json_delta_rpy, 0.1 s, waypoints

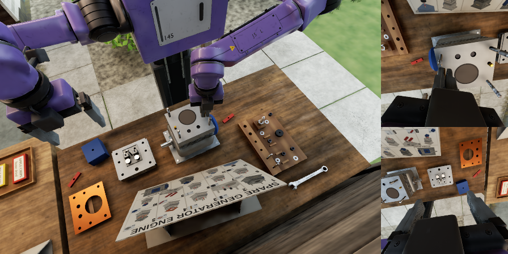R 389 -380 1177, 0 0 -100, 0 -100 0, 94. L 385 -51 1006, 0 0 -100, -35 -94 0, 6. Base. Camera 673 -217 1539, -43 16 -89, 43 90 -4

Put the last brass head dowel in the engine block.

{"right": {"position": {"x": 0.9, "y": -0.1, "z": 0.0}, "rotation": {"roll": 0.5, "pitch": 0.4, "yaw": 0.1}}, "left": {"position": {"x": 0.2, "y": -0.2, "z": -8.1}, "rotation": {"roll": 0.0, "pitch": 0.2, "yaw": 0.4}, "grip": 0.00}}
